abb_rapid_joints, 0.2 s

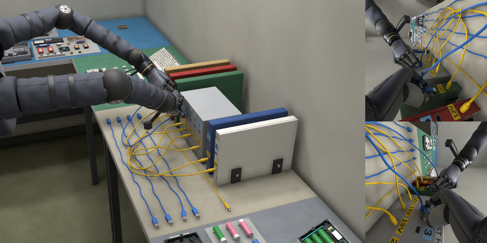R joints 92 8 -132 62 54 8 -3, 707 47 133, 73 13 -66, -13 99 6, 0, tips 20 38 124, 15 60 126, 6 45 62, -10 43 56, -22 41 51. L joints 93 34 -128 66 7 24 30, 709 174 133, 70 -9 -71, 11 99 -2, 2, tips 19 -33 124, 16 -56 125, 7 -44 63, -10 -43 56, -22 -41 51. Torso joints 782. Base. Camera 167 -1375 983, 31 81 -50, 94 -35 1
T_ROB_R: MoveAbsJ [92.1,7.8,-131.6,62.0,54.2,8.5,-2.8], vmax, fine, tool0;
T_ROB_R: g_MoveTo 0.0;
T_ROB_R: Set_thumb [20.3,38.0,123.6];
T_ROB_R: Set_index [15.4,59.9,126.3];
T_ROB_R: Set_middle [6.1,45.0,62.4];
T_ROB_R: Set_ring [-10.0,43.0,56.0];
T_ROB_R: Set_little [-22.3,41.4,50.8];
T_ROB_L: MoveAbsJ [92.7,33.6,-128.2,65.7,6.9,23.8,29.7], vmax, fine, tool0;
T_ROB_L: g_MoveTo 1.8;
T_ROB_L: Set_thumb [18.7,-33.5,124.5];
T_ROB_L: Set_index [16.5,-56.0,125.4];
T_ROB_L: Set_middle [6.9,-44.5,63.2];
T_ROB_L: Set_ring [-10.3,-42.6,56.2];
T_ROB_L: Set_little [-22.1,-41.4,50.7];
Set_torso [782.3];
Set_base [0.0,0.0,0.0];

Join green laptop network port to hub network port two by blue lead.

T_ROB_R: MoveAbsJ [92.4,8.1,-131.5,61.8,54.2,8.1,-3.0], vmax, fine, tool0;
T_ROB_R: Set_thumb [18.1,61.6,113.6];
T_ROB_R: Set_index [21.1,31.8,114.1];
T_ROB_R: Set_middle [6.8,44.4,63.0];
T_ROB_R: Set_ring [-10.1,43.2,55.8];
T_ROB_R: Set_little [-22.0,41.4,50.7];
T_ROB_L: MoveAbsJ [92.8,34.1,-127.8,66.2,6.9,23.1,29.3], vmax, fine, tool0;
T_ROB_L: g_MoveTo 1.5;
T_ROB_L: Set_thumb [15.7,-29.5,124.5];
T_ROB_L: Set_index [15.4,-63.0,125.4];
T_ROB_L: Set_middle [5.9,-43.5,72.2];
T_ROB_L: Set_ring [-9.3,-39.6,63.2];
T_ROB_L: Set_little [-21.1,-39.4,57.7];
Set_base [-0.1,0.0,0.0];
